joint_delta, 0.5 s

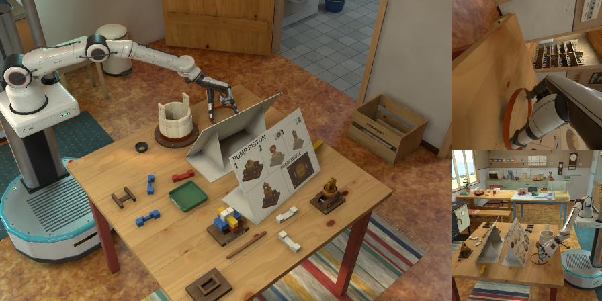R joints -65 73 43 -74 36 16, 577 749 33, 65 -20 -73, 30 96 0, 74, tips 22 -1 179, 22 128 181, 8 62 105, -14 57 94, -30 55 85. Torso joints 535. Base. Camera 2011 -389 1464, -58 46 -68, 62 78 0

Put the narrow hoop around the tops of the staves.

R500477511517507477562t498449477i499554476m500500500r500500500l500500500 B500500500
